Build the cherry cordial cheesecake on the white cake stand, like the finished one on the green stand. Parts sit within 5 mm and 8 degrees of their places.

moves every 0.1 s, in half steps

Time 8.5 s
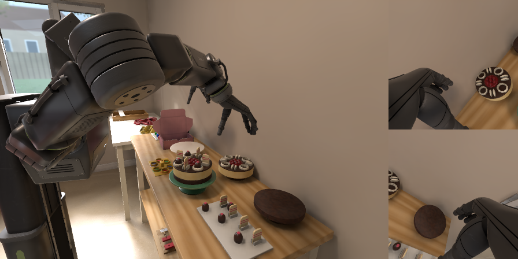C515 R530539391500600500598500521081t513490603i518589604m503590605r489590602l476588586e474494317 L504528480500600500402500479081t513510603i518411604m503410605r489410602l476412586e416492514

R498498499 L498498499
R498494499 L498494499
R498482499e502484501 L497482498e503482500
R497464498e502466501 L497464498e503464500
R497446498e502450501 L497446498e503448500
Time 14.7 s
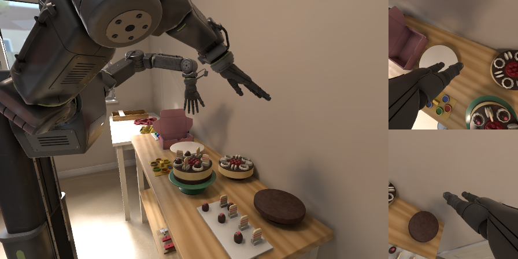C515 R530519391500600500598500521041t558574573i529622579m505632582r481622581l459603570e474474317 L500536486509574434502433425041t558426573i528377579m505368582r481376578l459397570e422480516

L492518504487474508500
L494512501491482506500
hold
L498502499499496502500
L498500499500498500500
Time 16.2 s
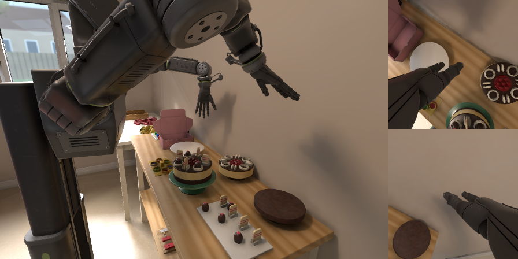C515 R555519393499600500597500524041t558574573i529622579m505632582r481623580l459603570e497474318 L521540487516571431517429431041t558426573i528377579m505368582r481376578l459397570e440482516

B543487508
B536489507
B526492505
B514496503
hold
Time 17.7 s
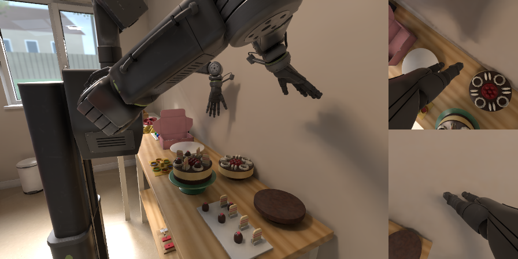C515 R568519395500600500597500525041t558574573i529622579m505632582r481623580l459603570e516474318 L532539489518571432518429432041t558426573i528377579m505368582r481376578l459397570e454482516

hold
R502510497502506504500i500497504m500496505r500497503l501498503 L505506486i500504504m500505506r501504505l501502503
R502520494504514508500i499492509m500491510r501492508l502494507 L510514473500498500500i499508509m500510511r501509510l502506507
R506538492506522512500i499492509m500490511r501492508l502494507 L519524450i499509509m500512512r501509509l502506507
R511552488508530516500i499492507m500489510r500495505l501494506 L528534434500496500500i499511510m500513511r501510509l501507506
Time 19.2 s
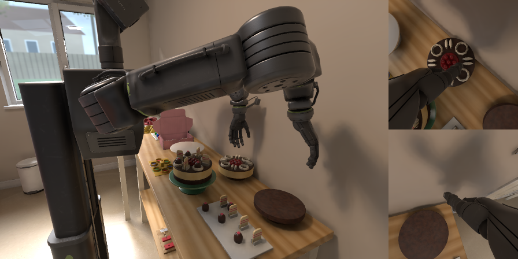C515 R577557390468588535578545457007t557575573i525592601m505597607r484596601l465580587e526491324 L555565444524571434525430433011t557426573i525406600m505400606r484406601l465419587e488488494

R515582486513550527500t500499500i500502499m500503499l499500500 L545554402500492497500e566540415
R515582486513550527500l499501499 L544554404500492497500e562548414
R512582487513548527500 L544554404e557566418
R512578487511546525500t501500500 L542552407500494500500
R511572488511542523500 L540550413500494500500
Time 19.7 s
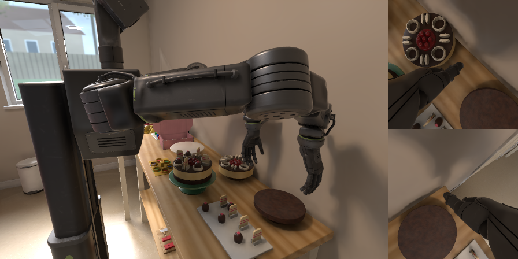C515 R580575388467577555548563440012t558573573i525594599m505601606r484595601l464581587e530502327 L565577423527571435528430435011t558426573i525406600m505399606r484405601l465419587e501498476

R510564490509538521500 L536544422498494499500
R507550493508530516500 L529534439500494497500
R505536493506522512500 L519524457
R501520498 L509512477
R497508500500506503500
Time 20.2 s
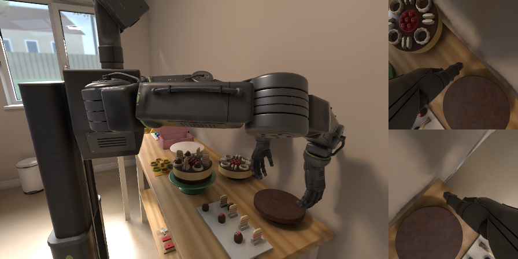C515 R583584386470571564530571436011t558574573i525594599m505601606r484595601l464581587e531511328 L571584412529571436530429436011t558426573i525406600m505399606r484405601l465419587e506508463

Re503498512
L499498502
R497498500500500500500
R497498500
hold
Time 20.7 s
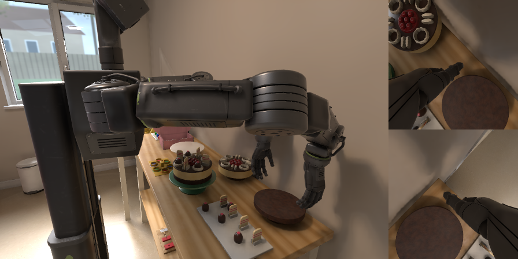C515 R583584386470571564529571436011t558574573i525594599m505601606r484595601l464581587e531510329 L571584412529571436530429436011t558426573i525406600m505399606r484405601l465419587e506508462

L496498502
hold
R493496503
hold
hold
hold
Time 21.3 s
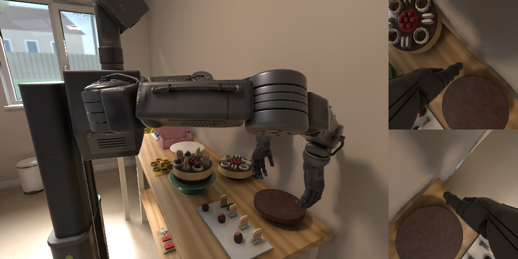C515 R582584387470571564529571436011t558574573i525594599m505601606r484595601l464581587e531510329 L571584412529571436529429436011t558426573i525406600m505399606r484405601l465419587e506508463

hold
R496510502 L496512502
R495526504 L493526503
R495546504 L493546503
R495560504 L493560503
R495566504 L494566501e500564493
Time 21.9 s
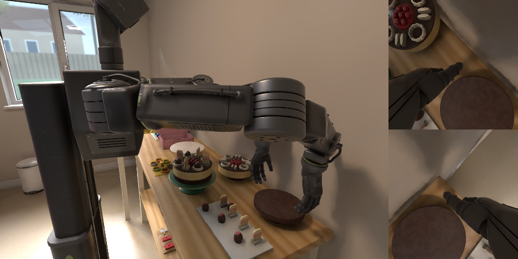C515 R582590387470571564529571436011t558574573i525594599m505601606r484595601l464581587e532514330 L570590412529571436530429436011t558426573i525406600m505399606r484405601l465419587e506512462

R495568504 L494568501e499572492
R495566504 L496566499e495576489
R495560504503500500500 L497562500498500499500e491568489
R496540502510500503500 L497542500491500496500
R495518504518500506500 L498520499483500490500
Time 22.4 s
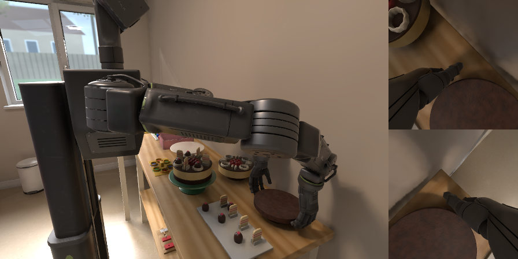C515 R582604388470569566529572437011t558574573i525594599m505601606r484595601l464581587e532522334 L570604411529570434529428437011t558426573i525406600m505399606r484405601l465419587e505526461

R495500504525502510500 L498502499475498487500
R494492505528502513500 L497492498470500486500
R496486502528500513500 L496486499470500486500
R497480500525500510500 L496480502474500489500
R498472499520500510500 L498470503480500490500
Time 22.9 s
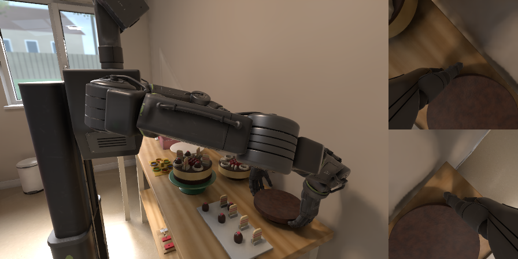C515 R581602388465553577522585452012t558574573i525595599m505601606r484595601l464581587e530527331 L571603411535553423522415452011t558426573i525405600m505399606r484405601l465419587e502529471

R498462499517500507500 L497460505483500493500
R497450498515500506500i500499501 L495450504486500492500
R497444498512500504500i500498501 L494444505487500493500i499502500r501502500
R497448498509500504500 L494448505489500495500r501503500
R497456498508500503500r500497501 L495458504492500497500
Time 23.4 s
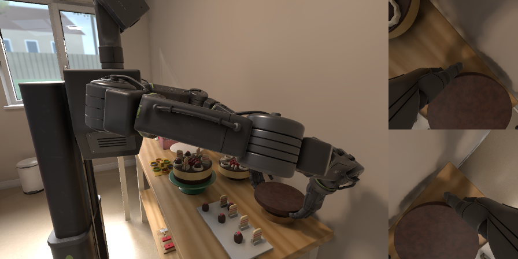C515 R581593388463543582518590461012t558574573i525596599m505601606r484596600l464581587e529525327 L571593411538543418518410461012t558426573i525404599m505399605r484404600l465419587e500526479

R497472500i500497502 L496472502i500502501
Lr500502501
Li500503502
Ri500496501r500497501
Lr500503502
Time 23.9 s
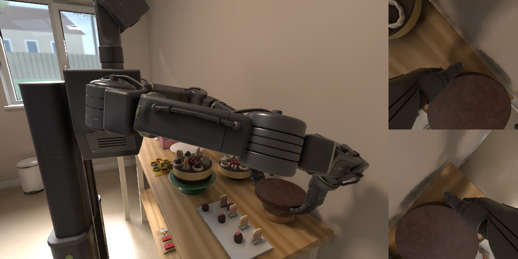C515 R582590388462541583517591463012t558574573i525596600m505601606r484595601l464581587e529524326 L571590412538541417517409463012t558426573i525404599m505399605r484405600l465419587e500524480

L496498499498500499500i499504502
hold
Ri499497501
L497498500
R491494509 L494494505i500503501r501503501
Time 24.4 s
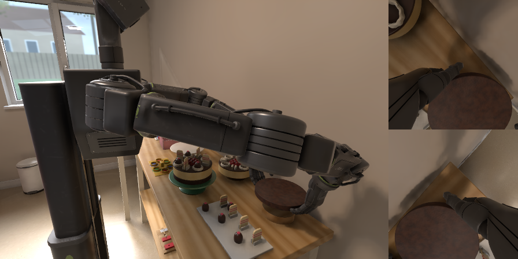C515 R582590387462541583517591463011t558574573i525594600m505601606r484595601l464581587e529524326 L570590412538541417517409463011t558426573i525405600m505399605r484405601l465419587e500525481

R484488518500498503500i500498501e503492510 L488488513
R474478533e506484509 L477478528e488480531
R465468549502496501500e504478505 L466468544500498500500i500502500
R455456566500496500500e506472509 L454458561
R446446579500496500500 L444448575498496499500
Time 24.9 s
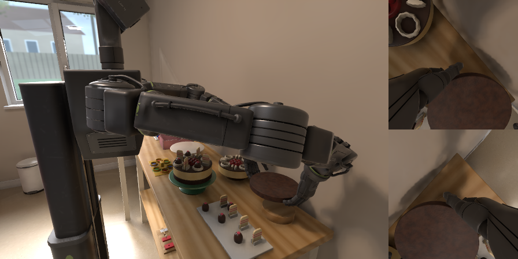C515 R577585394460540582517591463012t558574573i525595600m505601606r484595601l464581587e530521325 L566585418539541418517409463011t558426573i525406600m505399605r485406601l465419587e496520489

R439438592500494500500 L435440587498494499500
R435436598500494500500 L429436592i499502501r500502500
R433434600500494500500 L427436595499494502500
R433434600500494500500i500498501r501498501e511462543 L427434595i499501501e446480555
R435434598502494501500e509462549 L430434595500496500500e410466574
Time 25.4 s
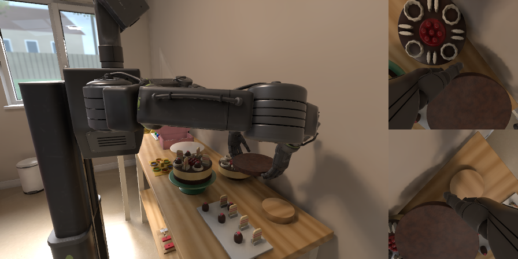C515 R564572415457541581519591464012t558574573i525594600m505601606r484595601l464581587e531513330 L552573438543541419519409464011t558426573i525406599m505399605r484406600l465419587e481511508

R435434598502494501500e509458556 L430432595498496499500
R433434597502494501500 L427434595498494499500i500502501
R433434597500494500500 L427434595500494500500
R433434597500494500500 L428434594500494500500r500501501
R435436594500494500500r500499500 L430436590i500503501
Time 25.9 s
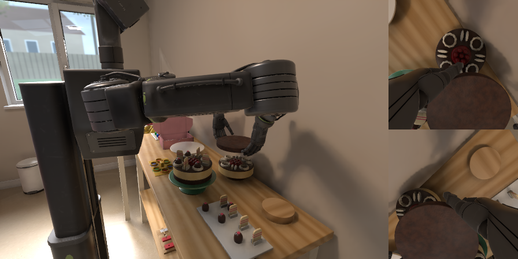C515 R550558436454541579520591464012t558574573i525595600m505601606r485595601l464581587e533504342 L538559459546541421520409465012t558426573i525405600m505399605r484405600l465419587e458506521

R441442586 L436442582499496502500
R449450574502496501500 L444448571
R459458557503496500500i499498501e494476550 L456458555500498500500r500502501
R471470541 L468468538500498500500
R481480523 L479480522
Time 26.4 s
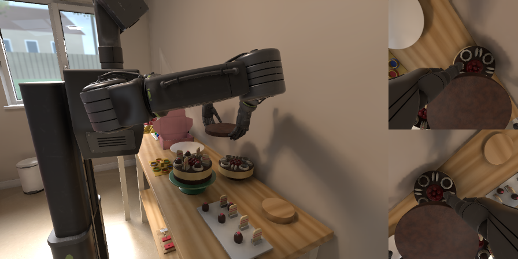C515 R541549451451541577521591465012t558574573i525595600m505601606r485595600l464581587e532498354 L527549473548540422521408466011t558426573i525406600m505399605r484405601l465419587e440507526

R490488510r500498501 L489488509
Li500502500
Lr501503501
R497498498r500498501
Ri500498500 Li501501501
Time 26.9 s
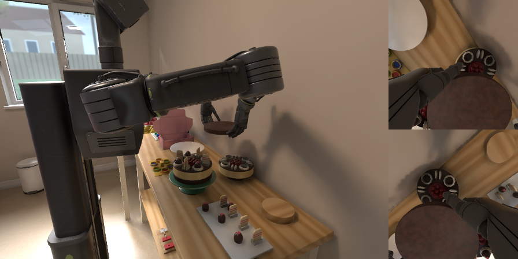C515 R540547453451540577522591466012t558574573i525595600m505601606r484595601l464581587e532497355 L526548475548540422521409466011t558426573i525406599m505399605r484405601l465419587e438507526

R496498495 L499498494
R501498488 L505498489i500501501r500502501 B500501503
R507498476500504500500 L514498478500504500500 B499504508
R514498466500506500500 L519498470500506500500e536486494 B498506512
R516498464500506500500 L522498466500506500500i500501500 B498506513
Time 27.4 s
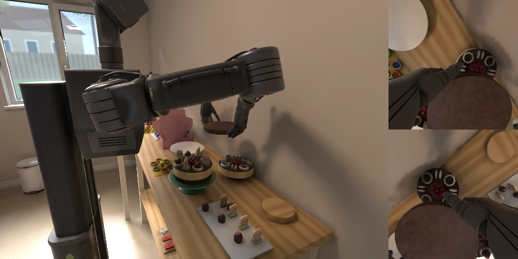C515 R539547454451540577522591466011t558574573i525594599m505601606r484595601l464581587e532497356 L526548476549541423522409466011t558426573i525406600m505399605r485405601l465419587e438506527

R512498467500504500500 L518498468 B499505512
R509498474 L513498475 B499503507
R506498482500502500500i500499501 L507498483500502500500r499502501
R502498487 L505496486i499501501 B500500501
R501498488500502500500 L504496488 B500501502
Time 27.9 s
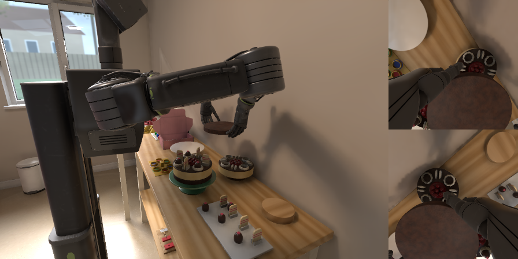C515 R539547453451540577522591466012t558574573i525595599m505601606r484595601l464581587e533497355 L526548476549540422522409466011t558426573i525405599m505399605r484405601l465419587e439504528

R503498490 L504498491501502498500 B500502503
R504498488500502500500 L505498489 B499502505
R504498483500504500500 L507498483500504500500r501503501 B499503506
R507498476 L512498477 B499504507
R511496471500504500500i500498501 L514496473500504500500 B499504508
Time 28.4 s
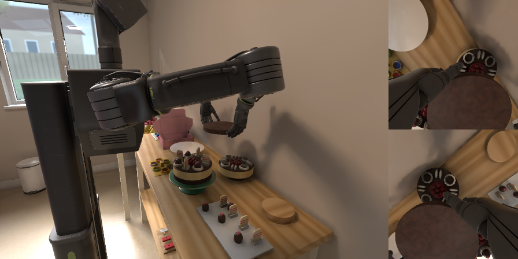C515 R539547454451540577522591466012t558574573i525595599m505601606r484595601l464581587e533497356 L525548476548540422522409466012t558426573i524405600m505399605r484406601l465419587e439504529

R512498469500504500500 L518498471500504500500i500502500 B499504510
R513498468500506500500i500497501 L518496468500504500500 B499504510
R513498465500506500500 L519498467500504500500i501501500 B499505511
R515498462500506500500 L521498464500506500500r500502501 B498506512
R516498460500506500500 L522498462501506498500 B498506513
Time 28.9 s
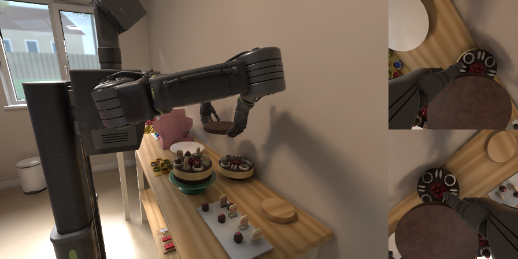C515 R539547454451540577522591466011t558574573i525594600m505601606r484595601l464581587e533498356 L525548476549541423522409466011t558426573i525406599m505399605r484405601l465419587e439503530

R518498458500506500500 L525498461501506498500i500501501r500502501 B498506514
R518496454500506500500e497496463 L527498458500506500500e549488483 B498507515
R521498451500508500500 L530498455500508500500 B498507515
R522498452500508500500i500499501 L528496454500508500500 B498507516
R522498449500508500500 L529498452500508500500 B498507517
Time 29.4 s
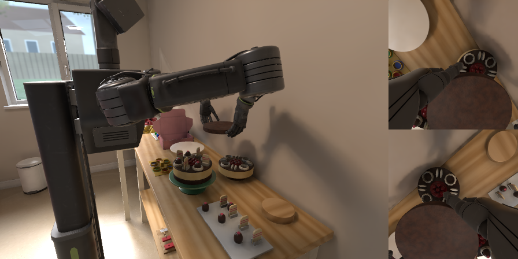C515 R539547455451540577522591466012t558574573i525595600m505601606r484595601l464581587e533497357 L525548477549541423522409466012t558426573i525405600m505399605r484405601l465419587e439501531

R523498447500508500500r500499501 L531498451500508500500 B498508517
R523498447500508500500 L532498452500508500500 B498508517
R523498447500508500500 L533498450500508500500 B498508517
R524498446500508500500 L533496450500508500500r501502500 B498508518
R525498444500508500500 L534496448500508497500i499502500 B497508518
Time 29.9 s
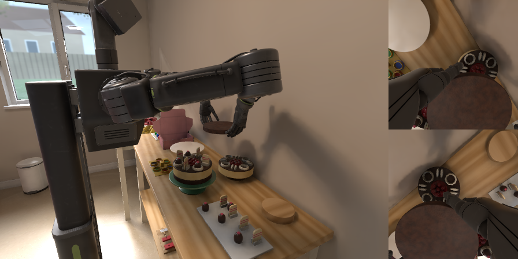C515 R539547455450540577522591466012t558574573i525595600m505601606r484595601l464581587e532498357 L525548477549541423523409466012t558426573i525405600m505399605r484405601l465419587e439501531

R525498444500508500500i500497500e491500457 L533498450500508497500e554496472 B497508518
R522496445500510500500 L532498449500508500500r500502501 B498508518
R524496446500510500500r500498500 L532498449500508500500 B498509518
R526500447500508500500 L533498450500508500500i500501501 B498508517
R524498449500508500500 L532498452500508500500 B498508517
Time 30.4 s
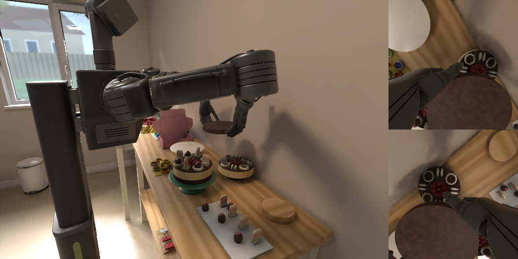C515 R538547455450540577521592466011t558574573i525594599m505601606r484595601l464581587e530499358 L524548477549541423522409466011t558426573i525406599m505399605r485405601l465419587e438500531

R523498447500508500500i500499501 L532498452500508500500i500501501r500502501 B498508517
R523498447500508500500 L531498453500508500500 B497508517
R521498451500508500500 L529498457501508498500 B498507516
R519496452498508499500r501498501 L526496457501508498500 B498507515
R520498455498508499500 L527498458500508500500 B498507514
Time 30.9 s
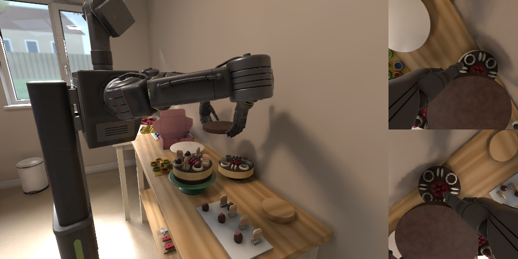C515 R538547455450540577521592466012t558574573i525594600m505601606r484595601l464581587e528500359 L524548477549541423522409466012t558426573i525405600m505399605r484405601l465419587e438501529

R519498457500506500500 L526498460498506499500e541500470 B498506514
R516498460500506500500e489498470 L524498463498506499500 B498506514
R515498462500506500500i499499501r500499500 L523496465500506500500 B498506513
R513498465500506500500 L521498468500506500500 B499505511
R512496469500506500500 L517498470 B499505510
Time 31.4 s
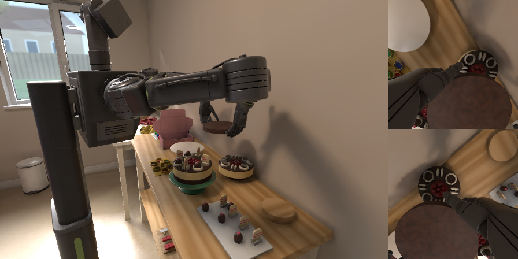C515 R538547455450540577522592466012t558574573i525595600m505601606r485594601l464581587e526501359 L525548477549541423522409466012t558426573i525405600m505399605r484405601l465419587e437501527

R513498472 L517498473501504498500 B499504510
R511498474498504499500r500499501 L515498476501504498500 B499504509
R506498477 L511496478 B499503507
R505498479500504500500 L510498480498502499500 B499503506
R504498483i500497500r500499501 L506496485498502499500 B499502505
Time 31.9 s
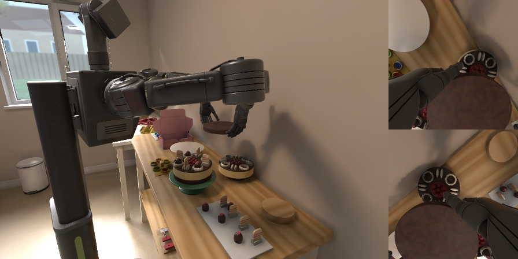C515 R539547455450541576522591466012t558574573i525595600m505601606r484595601l464581587e525502360 L525548477549541423522409466012t558426573i525405600m505399605r484405601l465419587e436501526

R502496487500502500500 L507498487 B499502504
R501498491 L503498492500502500500 B500502503
Rr500498500 L501498496
Li500502500
Ri500499501r500498500 L497498498
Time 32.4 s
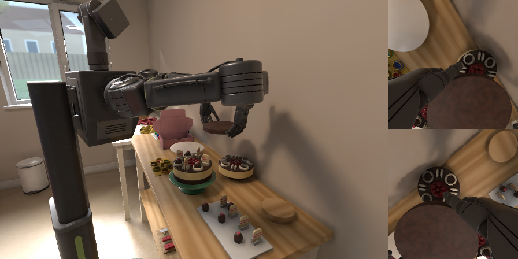C515 R539547455450540576522592466011t558574573i525594599m505601606r484595601l464581587e524503360 L525548477549540423522408466011t558426573i525406600m505399605r484405601l465419587e436502525

Lr500502500
hold
hold
Li500501501
Lr500501501
Li500501501
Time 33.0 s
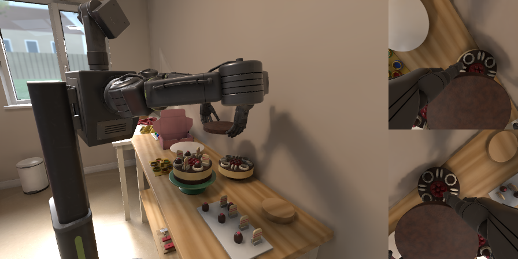C515 R539547455450540576522592466012t558574573i525595599m505601606r484595601l464581587e524503360 L525548477549540423522408466012t558426573i525405599m505399605r484405600l465419587e436502525

hold
R496496499
Rr500499501
Ri500498501
L494498501
R491502509 L490502507
R486508520 L481506516500498500500
R476516534 L472512532
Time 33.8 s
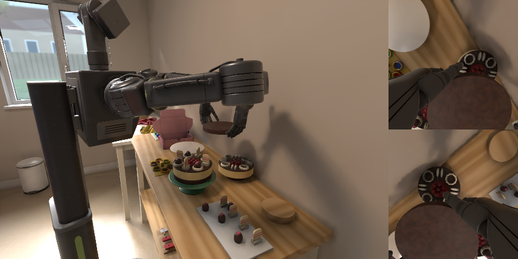C515 R539548455450540576522592466012t558574573i525595600m505601606r484595601l464581587e524502361 L525548477549540423522409466012t558426573i525405600m505399605r484405601l465419587e435502526

R465522549501498498500 L462518546500496500500
R453528565 L450526563
R447532578501496498500 L441534576500496500500
R440538587498496499500e519496583 L434540585500496500500i499502500e434520544
R435542594500496500500e517496596 L430544590500494500500
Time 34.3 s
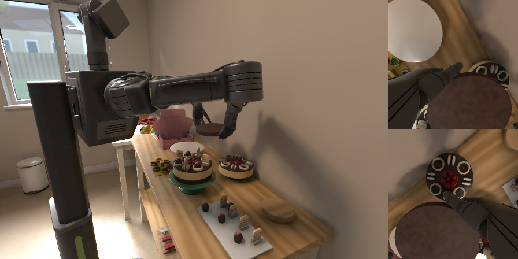C515 R530555470448540575523591467011t558574573i525594600m505601606r484595601l464581587e528503372 L515555491552540425523408467011t558426573i525405600m505399605r484405601l465419587e424506535

R433542597500496500500e514502601 L429544592
R433544597500494500500e509508607 L429544592500496500500r500501501
R433542597 L428544594502496501500i500501501
R434544595501496498500r500498500 L428544594502494501500
R434544595501496498500i500499500 L429544592
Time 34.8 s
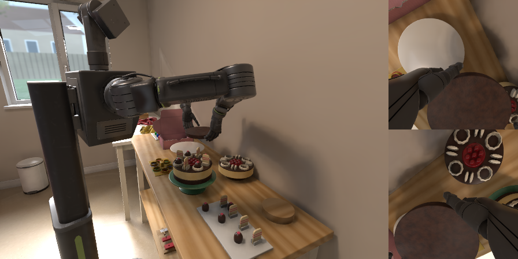C515 R516564491445541573524591467011t558574573i525594600m505601606r484595601l464581587e530504394 L500564512555540427524409467012t558426573i524405599m505399605r484404601l465419587e407510542

R434544595500496500500 L429544592500494500500r500502501
R435540594500496500500 L433544590
R439540589500496500500e471526605 L435542587500494500500i501501501e445518508
R445536576501496498500i500499501 L442536574r500502500
R453530565 L450530563502496501500
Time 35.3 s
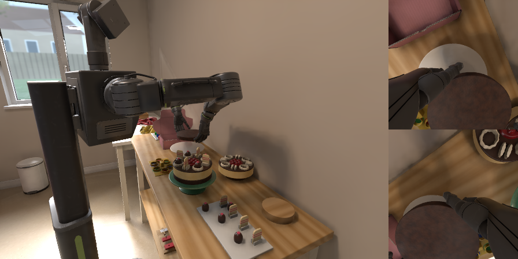C515 R503574511442541571525591468012t558574573i525595599m505601606r484595600l464581587e525509416 L486574531558540429525408469012t558426573i525405600m505399605r484405601l465419587e393516545

R465522549501498498500r500499501 L463522545i500502500
R476514534 L473514530
R486508517 L486506517r501502501
R494502505500500500500 L493502507i500502501
hold
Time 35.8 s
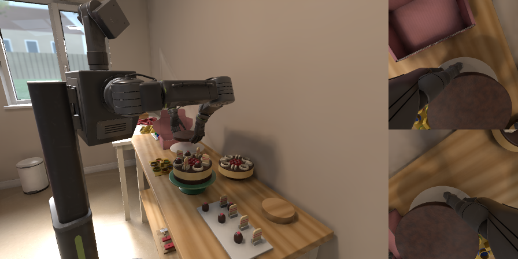C515 R497578519442541570526591469012t558574573i525595600m505601606r484595601l464581587e522512424 L481578539558540429526409469011t558426573i525405599m505399605r485406601l465419587e389517545

hold
Lr500501500
hold
R498500496 L501500496i499501500
R499510494i499498500 L499508494
R499520494 L500520493
R500530493 L500528493r499501501
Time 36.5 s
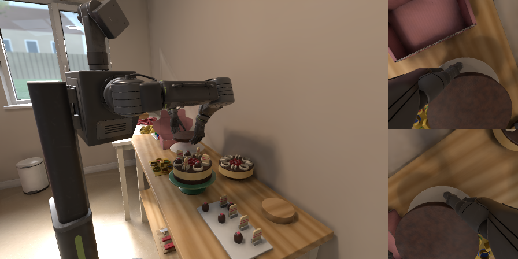C515 R497579518442541570526591469011t558574573i524594600m505601606r484595601l464581587e521513424 L481579539558540429526409469011t558426573i525406599m505399605r485406601l465419587e389518545

R497534493r501498501 L500532493
R499530494 L499528494
R499524494i500499500 L498524496
R501518496 L500518497
R498514496i501500501 L501516496502498501500r501502500
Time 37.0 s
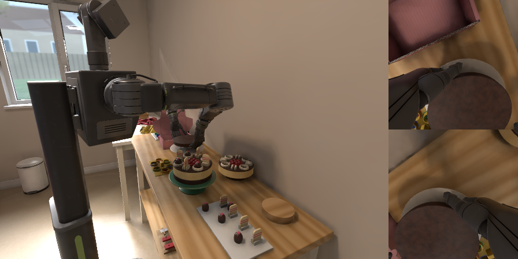C515 R497586518442541570526591469011t558574573i524594599m505601606r485595601l464581587e521517424 L481586538558540429526409469011t558426573i524406599m505399605r484405601l465419587e391521545

R499510494497500498500 L502510494507498505500
R501504496490500493500 L504504491512500511500
R502500494485500487500r500499500 L505500489518500516500i500501501
R502500494482500484500e481470533 L507502487525500520500e538470498
R503502492478500482500 L508502486530500524500r500500501
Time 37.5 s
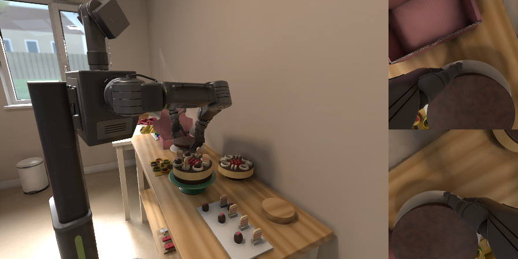C515 R498588517444549567531587462012t558574573i525595600m505601606r485595601l464581587e519515428 L482588537555551434533414461012t558426573i525405600m505399605r484406601l465419587e394519545

R501502496477500481500r499499500 L509504484531500525500
R497504498474500479500i499498500 L509504484533500526500i501502501
R493504503471500475500 L508504486531500525500
R490506507468500472500 L507506490528500523500
R487506511471502475500 L502506494523500519500i500500499m500502500
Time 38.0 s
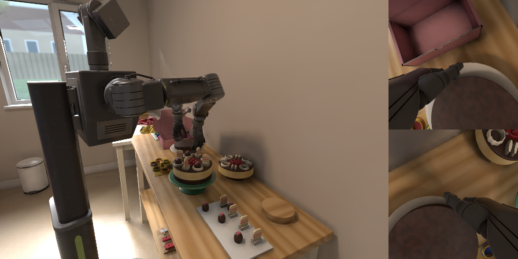C515 R498590517454569555544572447012t558574573i525595599m505601606r484595600l464581587e512510438 L483590535543574448547432443011t558426573i526407601m505398605r484406601l465419587e405513543

R486504512477502481500 L496504502i499499499m500501500r500500499
R489502509487500488500r501498501 L491500506
R491500506e484518518 L490498507
Re495518507 L491498506
Ri500501500r500501500 L495498504
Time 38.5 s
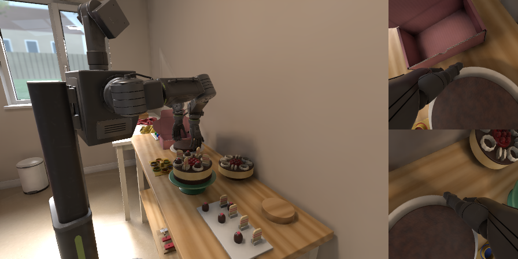C515 R496591520460579547550562440012t558574573i524594600m505602605r484594601l464581587e506511444 L482591537539579453550438439011t558426573i525406600m505399605r484406601l465419587e406512542

R500500497e500520500
R498498499500500500500e501522498 L505498493e501502498
Rm500498500e502522497 L507498487e516498494
L508498486
L505498489
